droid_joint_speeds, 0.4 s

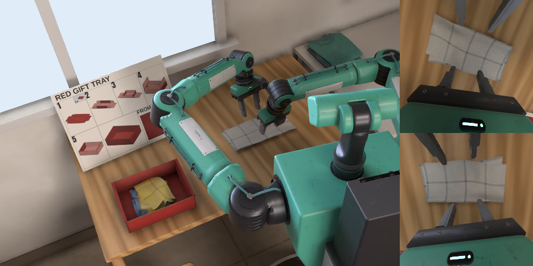R joints 94 15 -91 109 79 -85 74, 508 53 827, 24 9 -97, 35 -94 0, 53. L joints 102 25 -105 83 116 -85 -104, 614 92 828, -23 -9 -97, -37 93 0, 53. Torso joints 452. Base. Camera -599 425 2040, 69 -7 -72, -20 -97 -9

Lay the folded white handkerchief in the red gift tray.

[-0.02, -0.10, -0.02, -0.10, -0.08, -0.06, 0.34, 0.49, -0.05, -0.11, 0.01, -0.14, 0.00, -0.10, -0.36, 0.49, 0.006, 0.000, 0.000, 0.000]
